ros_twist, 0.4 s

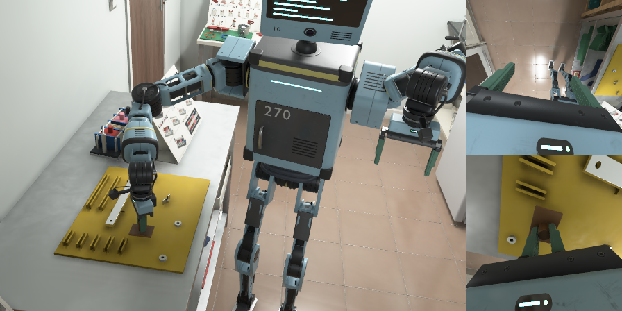R 510 -362 80, 0 -2 -100, -72 -69 1, 21. L 479 355 506, 0 0 -100, 0 -100 0, 110. Base. Camera 1564 244 1130, -81 -24 -54, -33 94 7

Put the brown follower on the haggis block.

right_twist: {linear: {x: -0.174, y: -0.136, z: 0.080}, angular: {x: 0.02, y: 0.00, z: -0.03}}
right_gripper: {position: 0.000}
left_twist: {linear: {x: 0.000, y: 0.000, z: 0.000}, angular: {x: 0.00, y: 0.00, z: 0.00}}
left_gripper: {position: 0.110}
cmd_vel: {linear: {x: 0.000, y: 0.000}, angular: {z: 0.000}}
